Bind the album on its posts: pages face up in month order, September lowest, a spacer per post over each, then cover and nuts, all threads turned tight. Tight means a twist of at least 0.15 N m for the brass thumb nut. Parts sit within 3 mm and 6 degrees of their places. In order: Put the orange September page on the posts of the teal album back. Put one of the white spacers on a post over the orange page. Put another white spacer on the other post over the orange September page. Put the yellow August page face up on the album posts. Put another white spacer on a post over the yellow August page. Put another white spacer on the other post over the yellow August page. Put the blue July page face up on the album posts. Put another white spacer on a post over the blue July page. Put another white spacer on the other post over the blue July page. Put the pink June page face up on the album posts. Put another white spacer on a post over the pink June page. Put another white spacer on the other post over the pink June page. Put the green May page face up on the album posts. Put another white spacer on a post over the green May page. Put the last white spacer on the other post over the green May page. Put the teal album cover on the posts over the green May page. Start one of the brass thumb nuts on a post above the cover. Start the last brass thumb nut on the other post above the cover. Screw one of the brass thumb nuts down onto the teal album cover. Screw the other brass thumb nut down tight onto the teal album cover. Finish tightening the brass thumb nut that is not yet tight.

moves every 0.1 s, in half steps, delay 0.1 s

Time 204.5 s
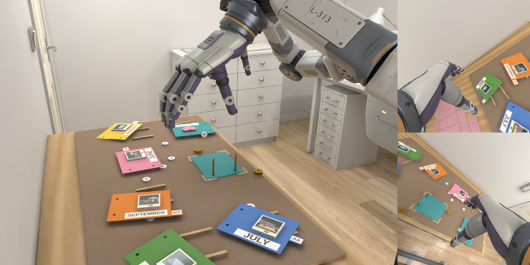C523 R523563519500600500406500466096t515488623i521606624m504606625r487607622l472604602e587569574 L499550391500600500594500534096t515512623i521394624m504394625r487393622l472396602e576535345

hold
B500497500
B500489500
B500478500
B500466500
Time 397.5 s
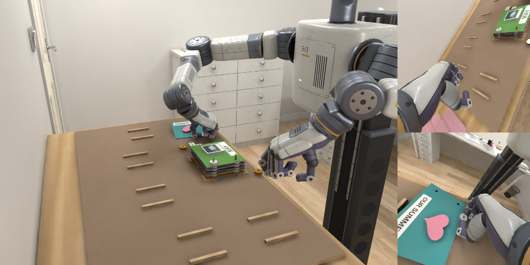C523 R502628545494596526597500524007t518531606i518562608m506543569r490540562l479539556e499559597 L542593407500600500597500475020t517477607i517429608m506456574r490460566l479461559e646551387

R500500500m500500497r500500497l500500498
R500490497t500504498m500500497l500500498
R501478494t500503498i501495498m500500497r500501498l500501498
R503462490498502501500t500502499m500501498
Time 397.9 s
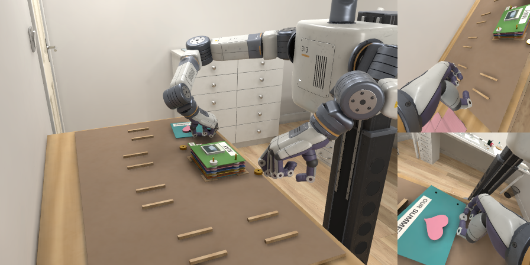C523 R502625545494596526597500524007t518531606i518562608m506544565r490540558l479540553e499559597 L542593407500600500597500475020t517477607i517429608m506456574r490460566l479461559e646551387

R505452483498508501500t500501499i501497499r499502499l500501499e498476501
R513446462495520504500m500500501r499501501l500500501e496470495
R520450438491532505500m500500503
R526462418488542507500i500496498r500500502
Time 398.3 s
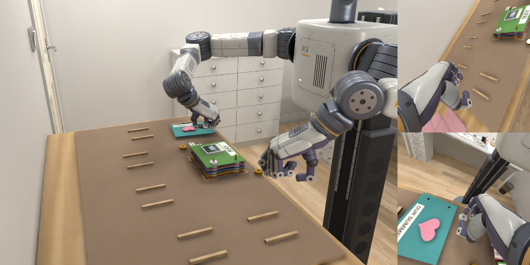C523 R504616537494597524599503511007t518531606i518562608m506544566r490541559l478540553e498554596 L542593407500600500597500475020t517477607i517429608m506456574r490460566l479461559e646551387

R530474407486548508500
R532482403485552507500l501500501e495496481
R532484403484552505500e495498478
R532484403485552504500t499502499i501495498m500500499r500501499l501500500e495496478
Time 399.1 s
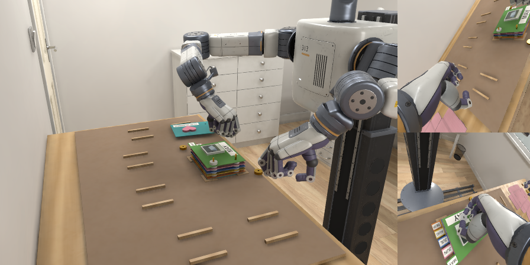C523 R518608493499600506577505436007t517531607i518562608m506544566r490542559l478540553e495552585 L542593407500600500597500475020t517477607i517429608m506456574r490460566l479461559e646550387

R528494411487548500500
R524502427488538502500
R517512448492528499500
R509522473494516499500
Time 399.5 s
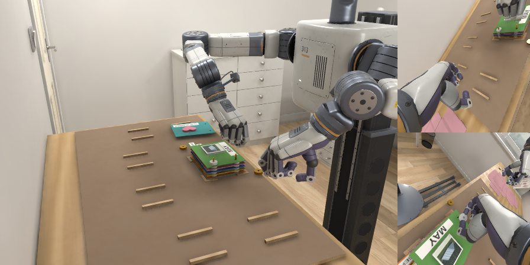C523 R523609479500600500558500419007t517531607i518562608m506544566r490542559l478540553e495551577 L542593407500600500597500475020t517477607i517429608m506456574r490460566l479461559e646551387

R503526490
R500518500
hold
hold
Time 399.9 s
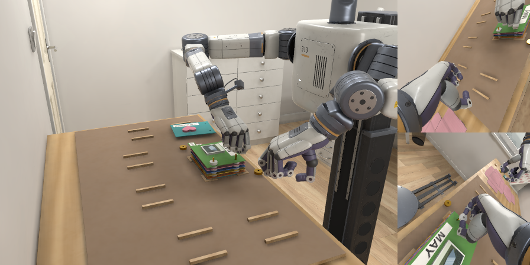C523 R523612479500600500558500418007t517531607i518562608m506544566r490542559l478540553e495553577 L542593407500600500597500475020t517477607i517429608m506456574r490460566l479461559e646551387

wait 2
R500506500
R498510501
R500512500
R500512500e500500497
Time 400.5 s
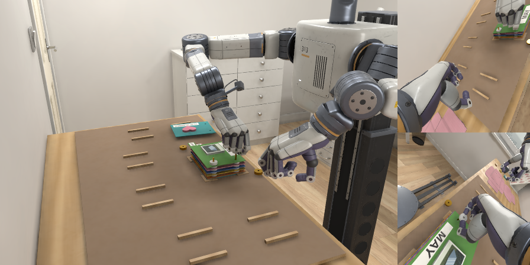C523 R523613479500600500558500418007t517531607i518562608m506544566r490542559l478540553e495554577 L542593407500600500597500475020t517477607i517429608m506456574r490460566l479461559e646551387

R500516500e500502497
R500520500e500506497
R500522500
R500518500
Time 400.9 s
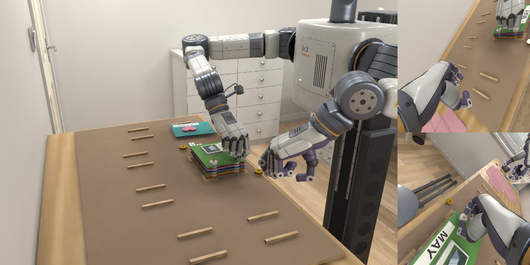C523 R523617479500600500558500418007t517531607i518562608m506544566r490542559l478540553e495555576 L542593407500600500597500475020t517477607i517429608m506456574r490460566l479461559e646551387

R500510500
hold
hold
Rt500501500i500497499
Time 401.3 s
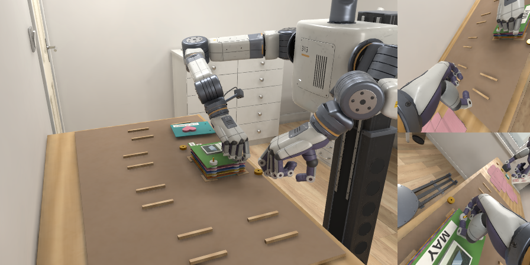C523 R523618479500600500558500418007t517531607i518562608m506544566r490542559l478540553e495556576 L542593407500600500597500475020t517477607i517429608m506456574r490460566l479461559e646551387

Rt500499500i500499500
Rt500498500i500502500
Rt500496500i500505500
Rt499494500i499507500m500500502r500500502l500500502
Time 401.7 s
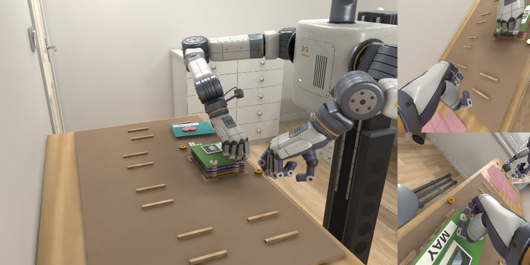C523 R523618479500600500558500418011t517528607i518564608m506544566r490542559l478540553e495556576 L542593407500600500597500475020t517477607i517429608m506456574r490460566l479461559e646551387

Rt499496500m500499505r500500503l500499504
Rt500499500i499503500m500500506r500500504
Ri500500499m500500505l501499503
Rm500500504r500500502
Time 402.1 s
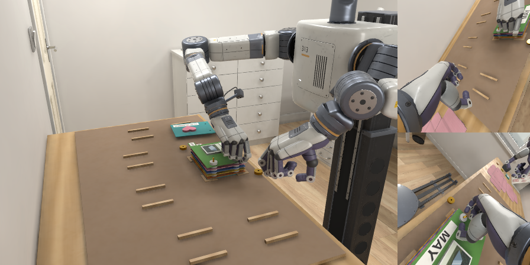C523 R523618479500600500558500418016t517525607i517569608m506544572r490542563l478539557e495556576 L542593407500600500597500475020t517477607i517429608m506456574r490460566l479461559e646551387

Rr500500502l500500502
hold
Rr500499501l500500501
Rr500499501
R500486500t500497499i500503500
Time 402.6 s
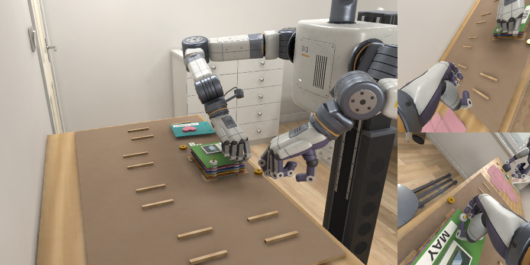C523 R523618479500600500558500418016t517525607i517569607m506543574r490541565l478539559e495556576 L542593407500600500597500475020t517477607i517429608m506456574r490460566l479461559e646551387

R500462500r500499501
R500446500t500498500
R500446500
R500460500
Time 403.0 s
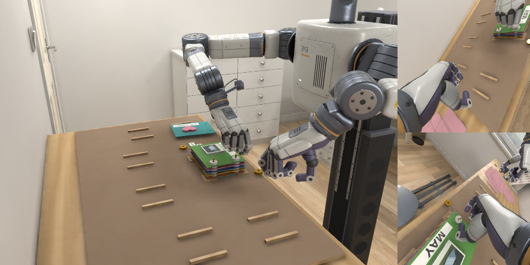C523 R523608479500600499558500418020t517523607i517571607m506543574r490540566l478539559e495552577 L542593407500600500597500475020t517477607i517429608m506456574r490460566l479461559e646551387

hold
hold
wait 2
Ri500500501
Rt500498504i499503506m500500504
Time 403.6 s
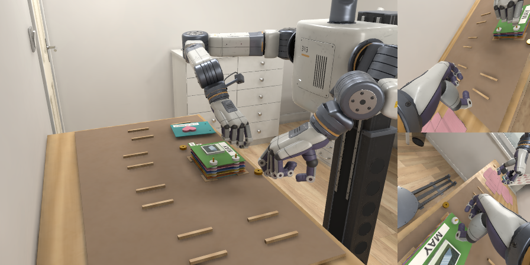C523 R523607479500600500558500418020t517523607i517572608m506543574r490540566l478539559e495551577 L542593407500600500597500475020t517477607i517429608m506456574r490460566l479461559e646551387

Rt500489513i500514515m499505522
Rt502477517i503526516m498527543
Rt498470511i506527509m498552544
Rt499477504i506518502m499555527
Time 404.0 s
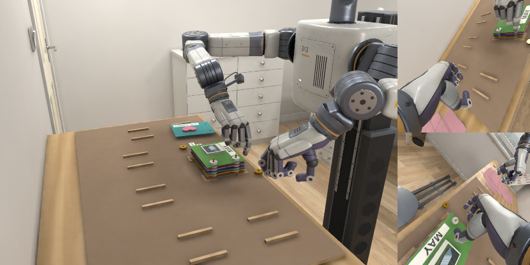C523 R523607479500600500558500418067t518501624i519598625m504568618r490540566l478539559e495551577 L542593407500600500597500475020t517477607i517429608m506456574r490460566l479461559e646551387

Rt498489499i504507499m502534507
Rt499495499i502502500m502517500
hold
Rt499499500
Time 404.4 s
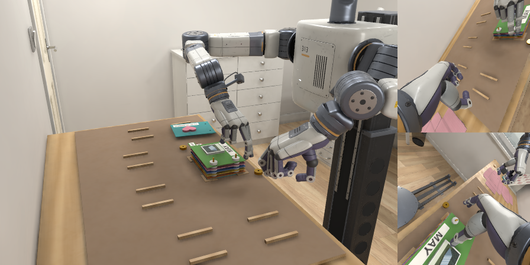C523 R523607479500600500558500418096t515488623i523605625m506606626r490540566l478539559e495551577 L542593407500600500597500475020t517477607i517429608m506456574r490460566l479461559e646551387

R498500504500504500500t500508501i500494501m500494500
R491500520500516500500t500512501i500485501m500488500e504484527
R480500539502530499500t500514501m500489500
R469498561502544499500i500490500m500489500
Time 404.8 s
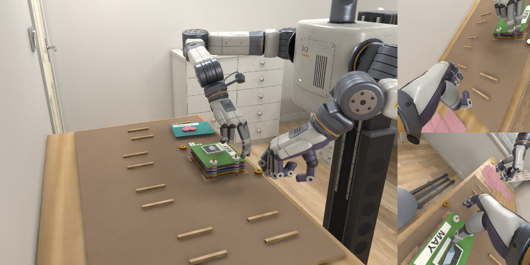C523 R521607483500600500548500412081t515498624i523592626m506596626r490540566l478539559e495548583 L542593407500600501597500475020t517477607i517429608m506456574r490460566l479461559e646550387

R463500576502556499500i500496500m500490500
R461500582503562500500i500496500m500495500
R459500584503562500500t500502498m500497500e531476593
R459500584503564500500t500498500i500498500m500497500
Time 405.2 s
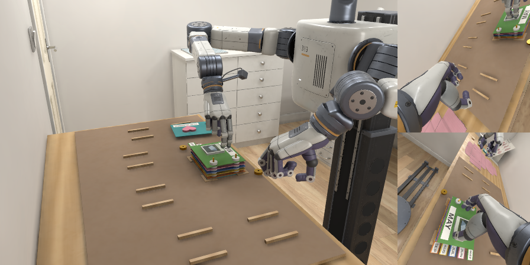C523 R513607500501600501507501400068t515504625i523586626m506588626r490540566l478539559e500544603 L542593407500600501597500475020t517477607i517429608m506456574r490460566l479461559e646550387

R459500584503564500500t500504500i500496500m500495499r500501498l501500498
R459500584504564499500t500502500i501500500m500499500r500501500l501500500
R458500585504564499500t500507500i500498500m500499500r500500499l500500499
R459500584503564500500t500501500i500502500m501502500r500500501l500500501
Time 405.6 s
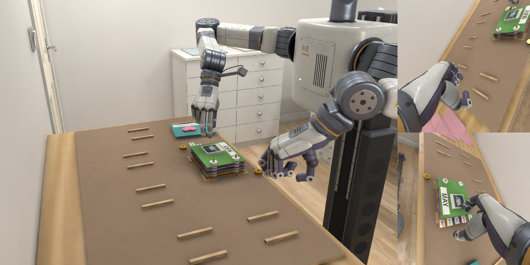C523 R504607517502600503461503408062t515507625i524585626m506585625r490541565l479539559e509544621 L542593407500600501597500475020t517477607i517429608m506456574r490460566l479461559e646550387

R459500584504564502500
R458500582506562501500r500500501e539502546
R458500582506564501500m500501500e537502542
R458500582504564502500e536504538
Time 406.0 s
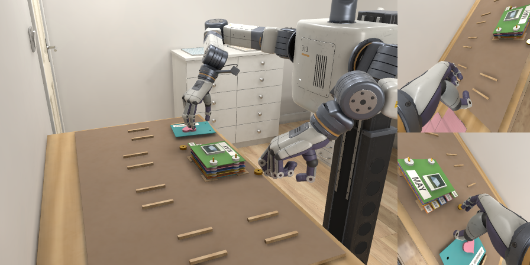C523 R495607537503600504420505440063t515508625i523586626m507586625r490540566l479539559e518546632 L542593407500600501597500475020t517477607i517429608m506456574r490460566l479461559e646551387

R460502581504562502500e532502533
R465508574506556501500
R471514559506546501500
R479522537504528502500
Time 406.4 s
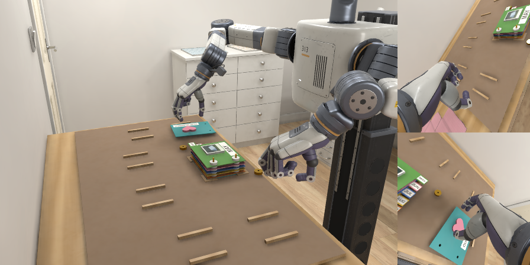C523 R487609552504600505404505474063t515508625i523586626m507586625r490540566l479539559e524547638 L542593407500600500597500475020t517477607i517429608m506456574r490460566l479461559e646551387

R491526517501512502500
R499518506500504500500
R500506500
hold
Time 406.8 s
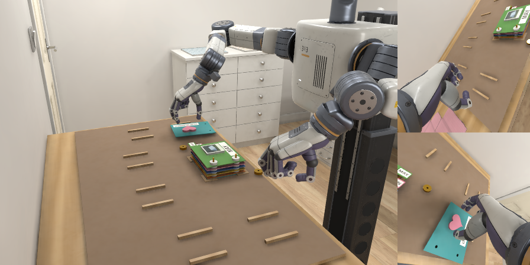C523 R487612553504600505403505477063t515508625i523586626m507586625r490540566l479539559e524548638 L542593407500600500597500475020t517477607i517429608m506456574r490460566l479461559e646551387

hold
R500500500
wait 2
R504514505494500502500
R505530509488500504500
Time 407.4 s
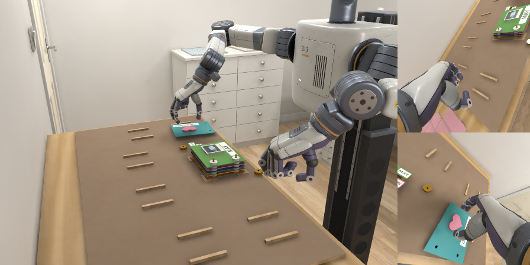C523 R487613553503600504403504476063t515508625i523586626m507586625r490540566l479539559e525549639 L542593407500600500597500475020t517477607i517429608m506456574r490460566l479461559e646551387

R505540509490500503500
R504540505494500502500
R500532500
R499520498
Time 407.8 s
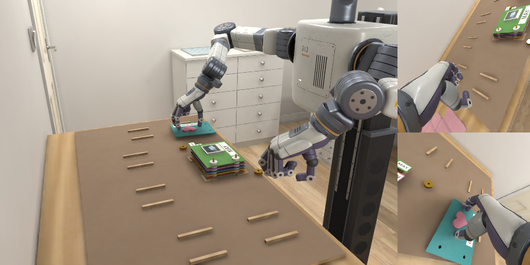C523 R488621554501600499403501476063t515508625i523586626m507586625r490540566l479539559e527551641 L542593407500600500597500475020t517477607i517429608m506456574r490460566l479461559e646551387

R500510500
hold
hold
Rt500504500i500496500m500495501
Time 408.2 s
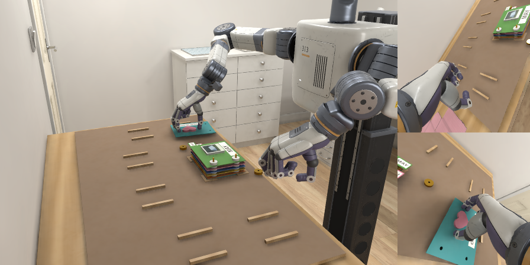C523 R487621554501600499403500476063t515508625i523586626m507586625r490540566l479539559e527552640 L542593407500600500597500475020t517477607i517429608m506456574r490460566l479461559e646551387

hold
Ri500496500
R503504500t500503500i500495500m500495500
Rt500504500m500495500
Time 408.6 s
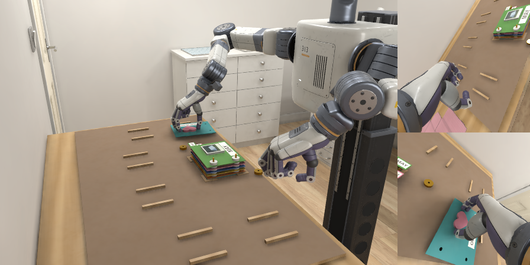C523 R487621554500600499403500476055t515511625i523581626m507583625r490540566l479539559e527552640 L542593407500600500597500475020t517477607i517429608m506456574r490460566l479461559e646551387

Ri500495500m500495500
Rt500503500i500495500m500495500
Rt500498500i500495500m500495500
Ri500498500m500495500
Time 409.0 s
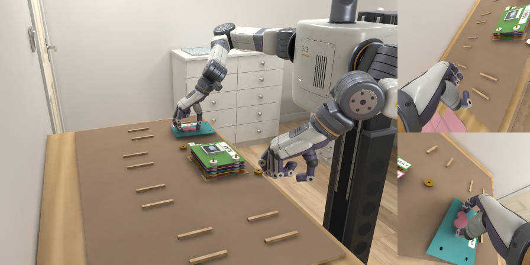C523 R487621554500600499403500476050t515512625i524576626m507578625r490540566l479539559e527552640 L542593407500600500597500475020t517477607i517429608m506456574r490460566l479461559e646551387

Ri500500499m500495500
Rm500495500
Rm500495500
Ri500501500m500495500
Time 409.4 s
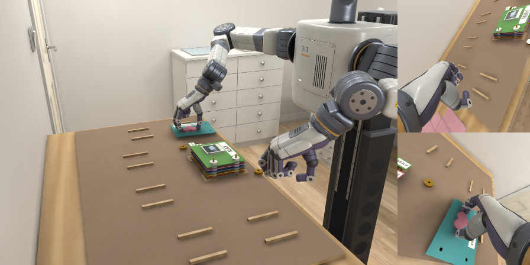C523 R487621554501600499403500476049t515511625i524576625m507574625r490540566l479539559e527552640 L542593407500600500597500475020t517477607i517429608m506456574r490460566l479461559e646551387

hold
Rt500504500i500500501m500499500
Rt500509499i500497500m500498499r500500498l500500499
Rt500512499i500495500m500496499r500500497l501500497
hold
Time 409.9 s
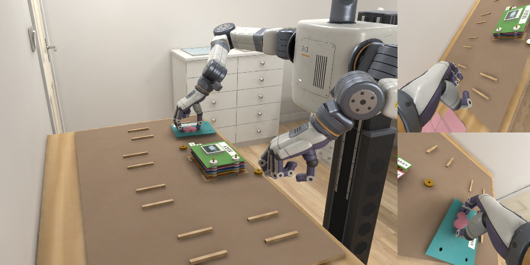C523 R488621554501600499403500476046t515513624i524575625m507573625r490540564l479539558e527552640 L542593407500600500597500475020t517477607i517429608m506456574r490460566l479461559e646551387

Rt501511499i499495499m499493499r500500497l501501497
Rr500500497
Rl500500498
R500500500m500494499r500500497l500500498
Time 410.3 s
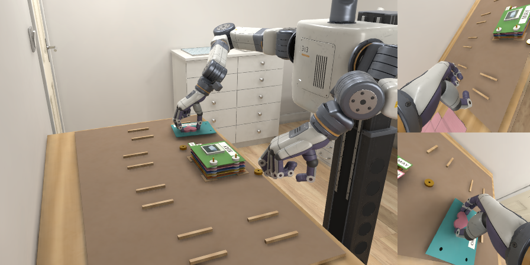C523 R488621554501600499403500476045t515513625i523574625m506573625r490540561l479540555e527552640 L542593407500600500597500475020t517477607i517429608m506456574r490460566l479461559e646551387

R500490500
R500478497499502498500r500501497l500501498
R503468482500514500500
R510466464502528499500e444486452
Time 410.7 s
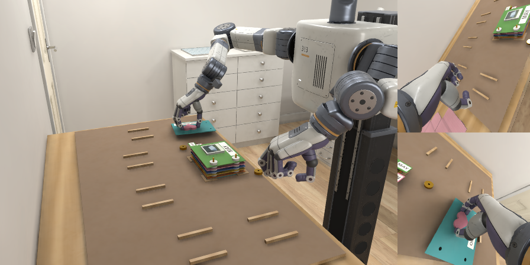C523 R488617553501600498402501480045t515513625i523574625m506572625r491541558l479540553e526551639 L542593407500600500597500475020t517477607i517429608m506456574r490460566l479461559e646551387

R517468441502546499500t500511499r499501498l500501498e413484413
R518468424503558500500e393484376
R521470417503564500500e396488350
R522472416503564500500r500502499e414492344
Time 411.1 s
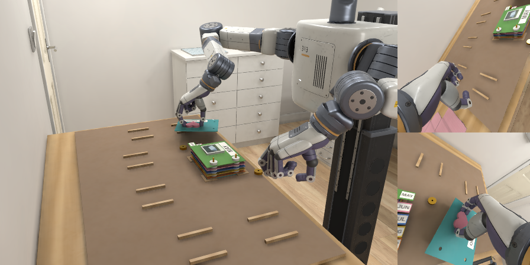C523 R492610537501600499403501524045t515513625i523574625m506572625r490542556l478541551e506548617 L542593407500600500597500475020t517477607i517429608m506456574r490460566l479461559e646550387

R524474414500566500500e432474342
R524472414500566500500e454450340
R522470416503564500500e476432342
R523472417503564500500e495428350
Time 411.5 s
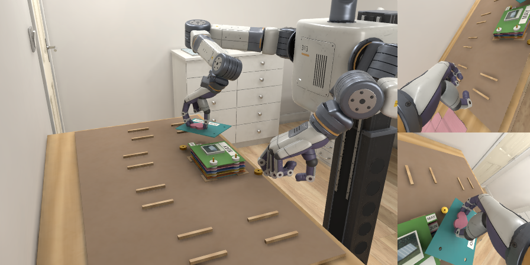C523 R496605521500600499421501561045t515513625i523574625m506572625r490543555l478541551e496539583 L542593407500600500597500475020t517477607i517429608m506456574r490460566l479461559e646551387

R522472418500564500500e512428365
R522474421500562500500e524432376
R520486433500554500500e528446398
R516496446500542500500e541432411
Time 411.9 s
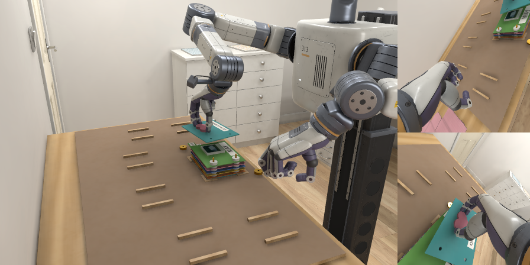C523 R501600505499600500455499589045t515513625i523574625m506572625r490543555l478541551e500525557 L542593407500600500597500475020t517477607i517429608m506456574r490460566l479461559e646551387

R509510467499526498500e540440435
R503516485500512500500e527462460
R500514497500504500500t499511499i500496500e510488484
Re503496495
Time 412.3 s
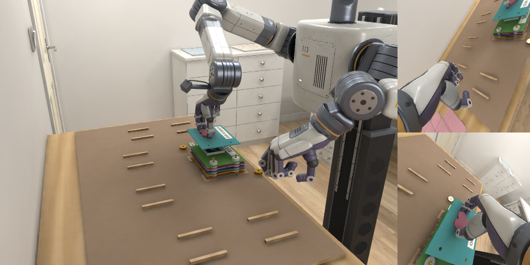C523 R502603500499600500466499594045t515513625i523574625m506572625r490543555l478541551e506517547 L542593407500600500597500475020t517477607i517429608m506456574r490460566l479461559e646551387

hold
hold
hold
R509502483500500497500
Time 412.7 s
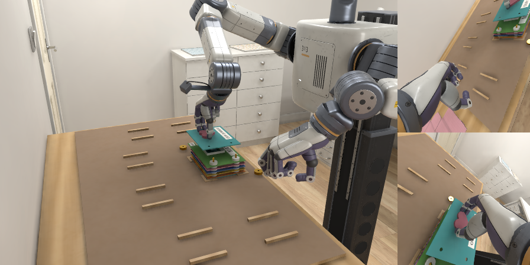C523 R502603500499600500466500594045t514514625i524574625m506572625r490543555l478541551e506517547 L542593407500600500597500475020t517477607i517429608m506456574r490460566l479461559e646551387

R514506466501500494500
R514512463
R512518473502500496500
R506518485
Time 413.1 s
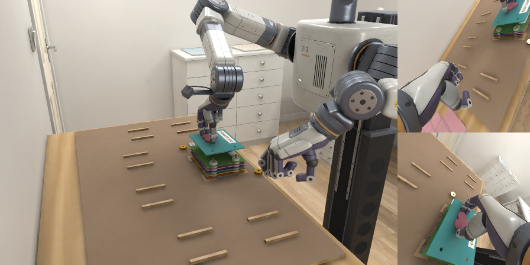C523 R505606493503600501466500594045t514514625i524574625m506573625r490543555l478541551e507520541 L542593407500600500597500475020t517477607i517429608m506456574r490460566l479461559e646551387

R502516496
hold
hold
hold
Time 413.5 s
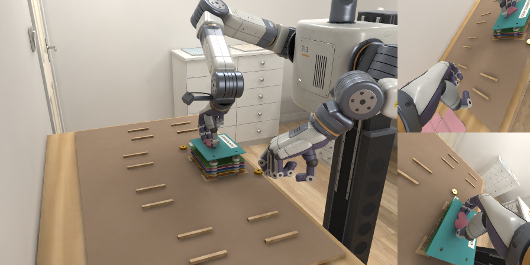C523 R505607493503600501466500594045t514514625i524574625m506573625r490543555l478541551e507522540 L542593407500600500597500475020t517477607i517429608m506456574r490460566l479461559e646551387

hold
hold
R498500501498500501500t501511499
R498502501
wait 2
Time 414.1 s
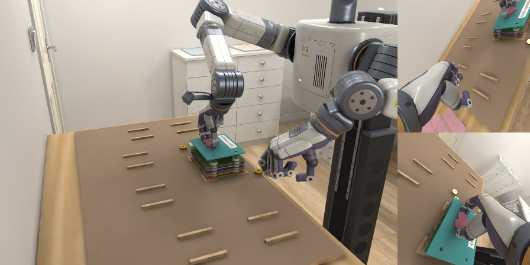C523 R505608493502600501466500594045t514514625i524574625m506572625r490543555l478541551e507522540 L542593407500600500597500475020t517477607i517429608m506456574r490460566l479461559e646551387

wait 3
R500502500
R500506500
R500508500
R500508500
